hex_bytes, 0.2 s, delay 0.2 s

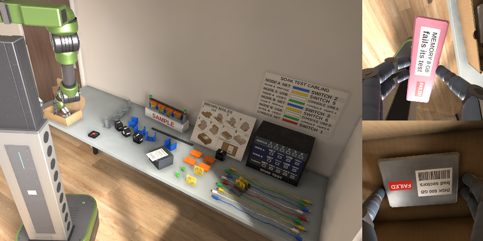R -831 1122 1727, 4 100 7, 89 0 -45, 120, tips 0 -69 146, 12 68 147, -12 68 147. L -931 971 1551, 0 100 0, 81 0 59, 37, tips 0 28 146, 12 -25 146, -12 -27 146. Base. Camera 1143, 4 54 84, 100 -7 0

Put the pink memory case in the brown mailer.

82D7FD5DC8008008000CB800800800800800800800800800800800800800800800D31800800800800800800800800800800800800
